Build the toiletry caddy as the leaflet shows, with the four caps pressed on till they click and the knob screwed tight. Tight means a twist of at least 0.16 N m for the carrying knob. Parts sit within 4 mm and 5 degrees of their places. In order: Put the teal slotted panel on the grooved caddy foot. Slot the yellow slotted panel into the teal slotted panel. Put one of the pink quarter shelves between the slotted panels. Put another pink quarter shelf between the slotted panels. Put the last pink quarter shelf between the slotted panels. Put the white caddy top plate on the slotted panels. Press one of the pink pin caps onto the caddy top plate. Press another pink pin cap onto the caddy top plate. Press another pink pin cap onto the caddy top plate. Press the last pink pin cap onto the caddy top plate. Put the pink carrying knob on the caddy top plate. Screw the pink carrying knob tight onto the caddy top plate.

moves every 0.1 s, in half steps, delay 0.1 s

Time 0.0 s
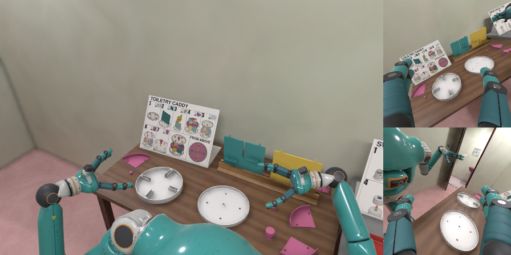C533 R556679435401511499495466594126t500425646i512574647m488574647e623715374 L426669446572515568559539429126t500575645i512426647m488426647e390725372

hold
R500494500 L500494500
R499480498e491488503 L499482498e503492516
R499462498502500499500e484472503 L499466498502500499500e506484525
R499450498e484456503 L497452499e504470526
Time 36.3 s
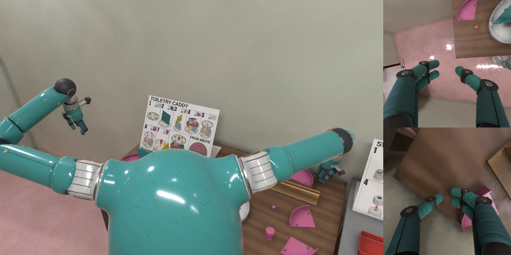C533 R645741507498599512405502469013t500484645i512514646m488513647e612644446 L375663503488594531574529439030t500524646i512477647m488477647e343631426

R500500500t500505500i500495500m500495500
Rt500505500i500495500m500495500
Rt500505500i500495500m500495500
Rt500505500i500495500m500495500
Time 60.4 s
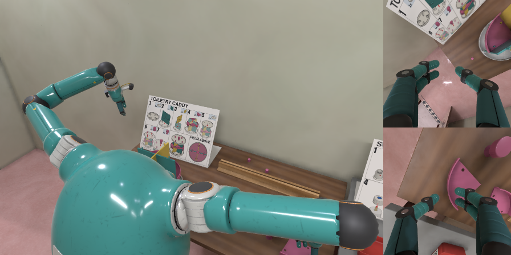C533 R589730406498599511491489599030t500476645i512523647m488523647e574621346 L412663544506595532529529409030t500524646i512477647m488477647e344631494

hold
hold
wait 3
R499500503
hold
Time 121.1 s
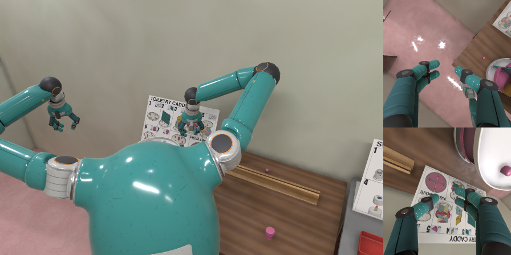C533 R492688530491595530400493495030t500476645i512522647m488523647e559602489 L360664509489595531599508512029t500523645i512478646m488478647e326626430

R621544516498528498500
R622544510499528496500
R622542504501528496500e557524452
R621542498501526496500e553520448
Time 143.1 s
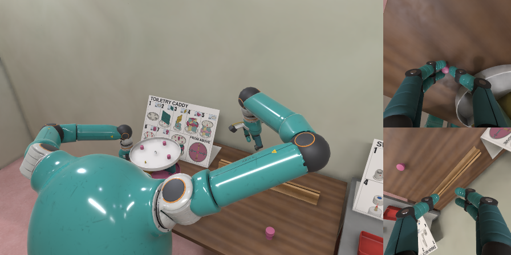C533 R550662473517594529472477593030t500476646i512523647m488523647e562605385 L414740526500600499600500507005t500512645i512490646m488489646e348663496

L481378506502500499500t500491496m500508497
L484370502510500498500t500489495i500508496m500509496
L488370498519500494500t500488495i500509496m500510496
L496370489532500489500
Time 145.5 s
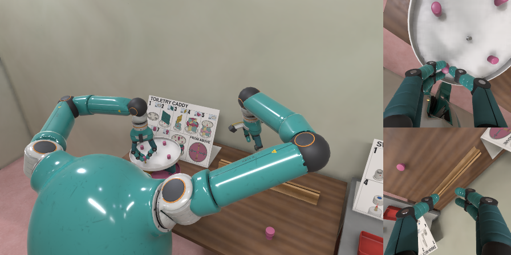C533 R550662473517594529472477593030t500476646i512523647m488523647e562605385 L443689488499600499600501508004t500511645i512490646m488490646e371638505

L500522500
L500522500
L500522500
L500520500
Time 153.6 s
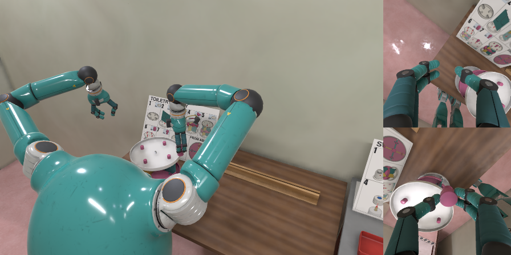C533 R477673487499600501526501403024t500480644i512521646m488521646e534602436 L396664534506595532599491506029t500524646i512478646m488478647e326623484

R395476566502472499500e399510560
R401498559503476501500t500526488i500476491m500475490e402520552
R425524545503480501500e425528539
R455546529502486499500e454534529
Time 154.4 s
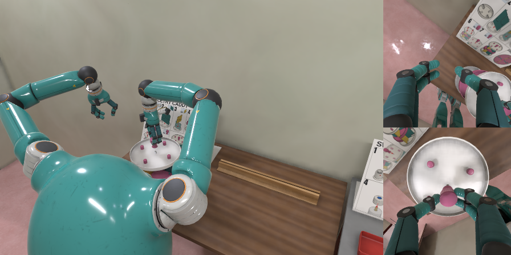C533 R451677504499600501549501413024t500480644i512521646m488521646e506609454 L397663534507594532599491506029t500524646i512478646m488478647e326623484

hold
hold
R501514502499500496500
R499528503498500494500
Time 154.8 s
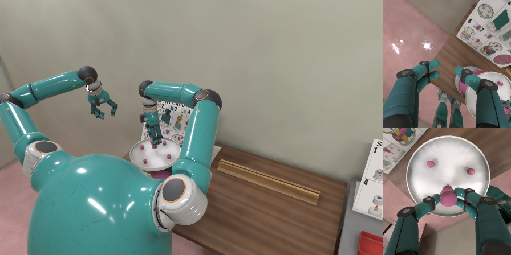C533 R451678504499600501548501413024t500480644i512521646m488521646e506610454 L396664534507595532599491506029t500524646i512478646m488478647e326623484

R498532501496500495500
R498522501
R500518500
R502516499
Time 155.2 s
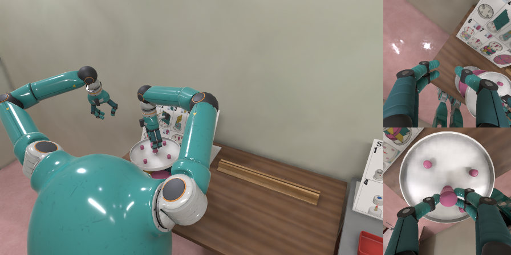C533 R450684504502600498549498413024t500480644i512521646m488521646e504613456 L396664534507595532599491506029t500524646i512478646m488478647e326623484

R500510500
hold
hold
hold
R500502500500506500500
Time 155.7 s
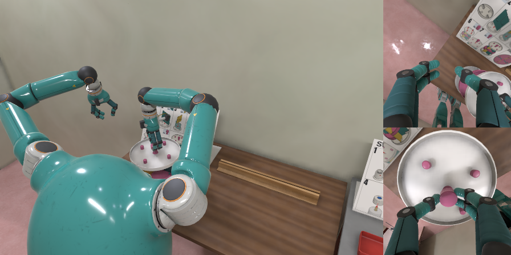C533 R450685504502600498548498413024t500480644i512521646m488521646e504614456 L396664534506595532599491506029t500524646i512478646m488478647e326623484

R502504499501536497500
R502504499501570497500
R502506499504588499500
R500506500504592499500
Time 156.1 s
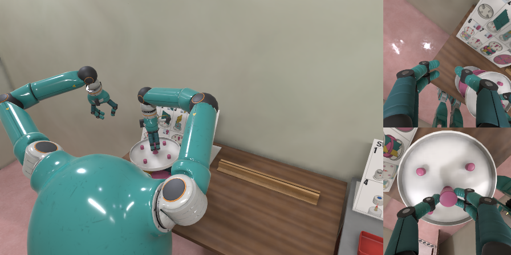C533 R451685504502600498516498401024t500480644i512521646m488521646e504614456 L396664534507595532599491506029t500524646i512478646m488478647e326623484

R500504500501592497500
R500506500501590497500
R500506500501590497500
R500504500504590499500
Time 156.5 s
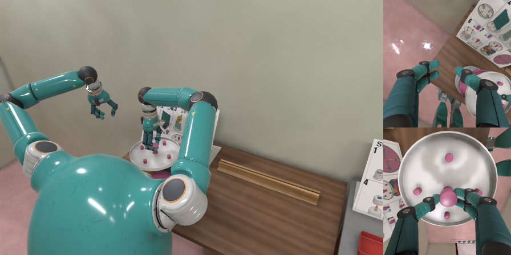C533 R451685504502600498451499413024t500480644i512521646m488520646e503612455 L396664534506595532599491506029t500524646i512478646m488478647e326623484

R500504500504590499500
R502506499501592497500
R500506500501592497500
R500504500503590497500
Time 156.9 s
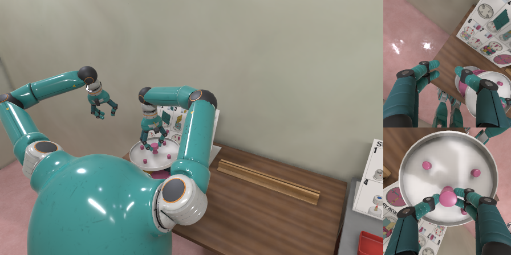C533 R451685504501600498408501462024t500479645i512520646m488520646e503610455 L396664534506595532599491506029t500524646i512478646m488478647e326623484

R500506500503592497500
R500506500501592497500
R500504500501592497500
R500506500501590497500
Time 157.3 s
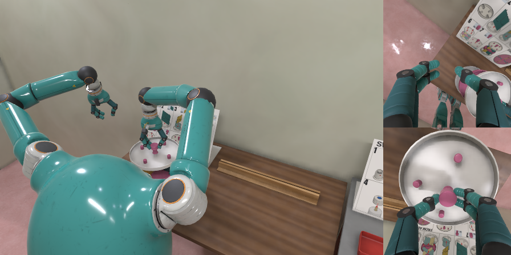C533 R451685504501600498404502528024t500479645i512520646m488520646e501608454 L396664534506595532599491506029t500524646i512478646m488478647e326623484

R500506500503590497500
R500506500503592497500
R500506500501592497500
R500506500501592497500
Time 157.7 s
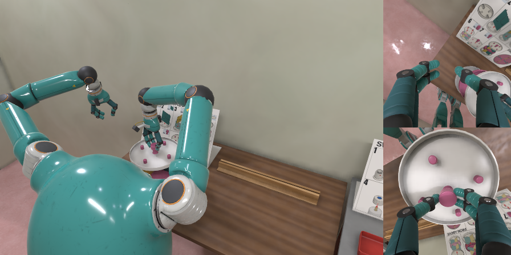C533 R451686503501600499442502582024t500479645i512520646m488520646e500606454 L396664534507595532599491506029t500524646i512478646m488478647e326623484

R500506500501590497500
R500506500501590497500
R500506500501590497500
R500506500502592499500
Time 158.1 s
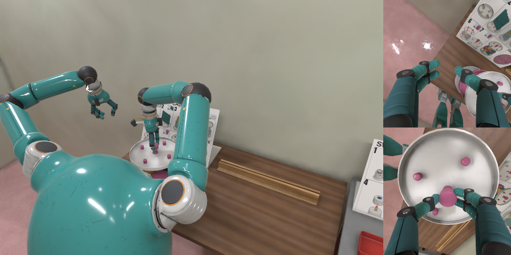C533 R450686503502600499505501600024t500479645i512520646m488520646e498603453 L396664534506595532599491506029t500524646i512478646m488478647e326623484

R501506502502592499500
R501506502501592497500
R501506502501590497500
R501506502501590497500
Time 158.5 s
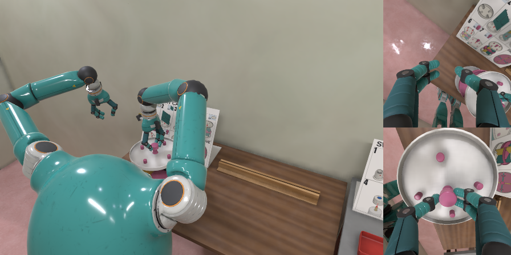C533 R450686503502600499566500575024t500479645i512520646m488520646e495601452 L396664534506595532599491506029t500524646i512478646m488478647e326623484

R501506502502590499500
R501506502502592499500
R501506502501592497500
R501506502501592497500
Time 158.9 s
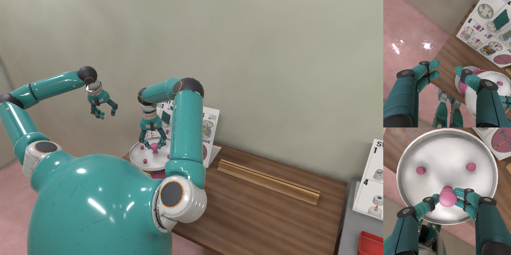C533 R450686504501600499598499518024t500479645i512520646m488520646e492598451 L396664534506595532599491506029t500524646i512478646m488478647e326623484

R503508501501590497500
R502506499501574497500t500516495i500487496m500487496
R502506499501540497500t500501500i500499500m500499500
Rt500499500i500501500m500501500
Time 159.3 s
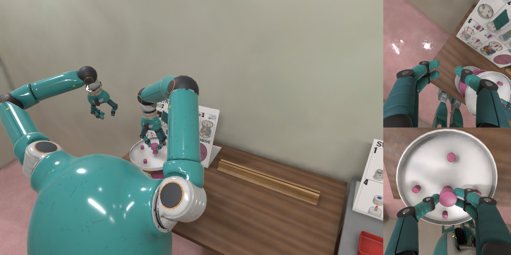C533 R450686504501600499592498461025t500479645i512520646m488521646e488596450 L396664534507595532599491506029t500524646i512478646m488478647e326623484

Rt500497500i500502500m500502500
Rt500497500i500503500m500503500
R500504500
hold
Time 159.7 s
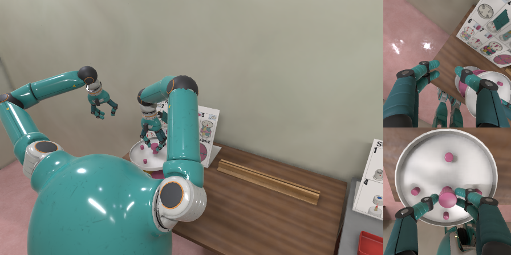C533 R450687504502600499592498460031t500475645i512523646m488523646e488596450 L396664534507595532599491506029t500524646i512478646m488478647e326623484

R500498500i500501500
R500496500498484501500t500499500i500501500m500501500
R500494500498448501500i500501500m500501500
R500498500498422501500t500499500i500501500
R499500498499412503500t500499500i500501500m500501500
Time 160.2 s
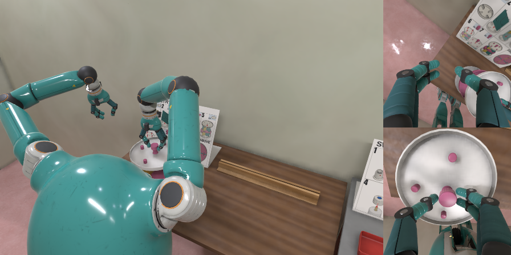C533 R450686504502600499597498476034t500474645i512525646m488525646e489597450 L396664534507595532599491506029t500524646i512478646m488478647e326623483

R499500498497412503500
R502500499496412501500
R502500499498412501500
R500502500498412501500
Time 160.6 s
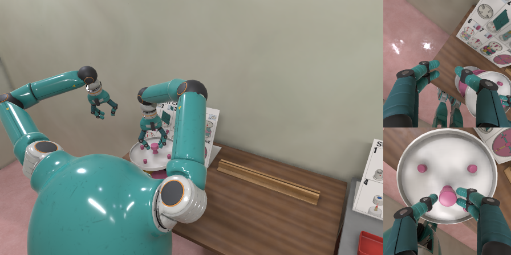C533 R450685504502600498591499541035t500473645i512526646m488526646e495601452 L396664534507595532599491506029t500524646i512478646m488478647e326623483

R500502500496410501500
R502500499497412503500
R502500499499412503500
R500502500498412501500
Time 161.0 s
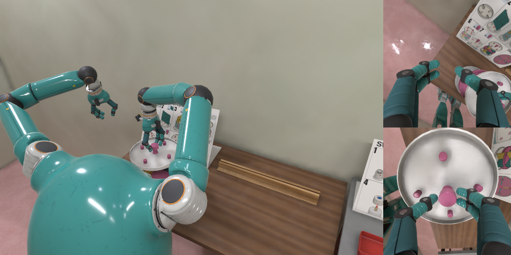C533 R450685503501600498546501589035t500473645i512526646m488526646e500606454 L396664534507595532599491506029t500524646i512478646m488478647e326623484

R500502500498412501500
R500500500496412501500
R502500499496412501500
R502502499497410503500
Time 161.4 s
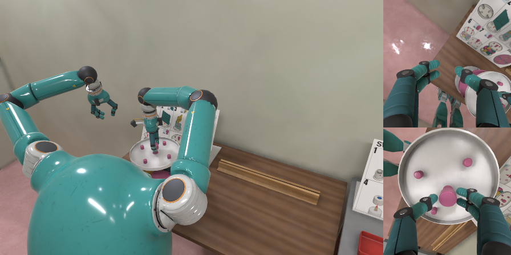C533 R451685503502600498482502598035t500473645i512526646m488526646e503611455 L396664534507595532599491506029t500524646i512478646m488478647e326623484

R501502502499410503500
R501500502498412501500
R500500500498412501500
R500502500498412501500
